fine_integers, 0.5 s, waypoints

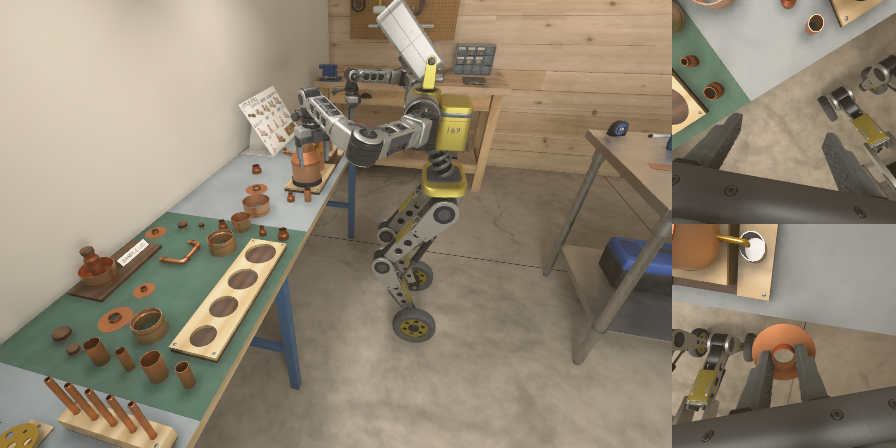R 380 -382 181, 0 0 -100, 33 -94 0, 24. L 401 278 241, 0 0 -100, -74 -67 0, 86. Base. Camera 100 1323 720, 18 -80 -57, -98 -20 -2
37963,-38204,18077,30952,5209,4,2370,40108,27804,24136,28707,-12666,-51,8602,0,0,0

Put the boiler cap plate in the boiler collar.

38002,-38051,18130,30941,5209,16,892,39986,27940,24145,28713,-12667,-5,8601,1778,-16,-315
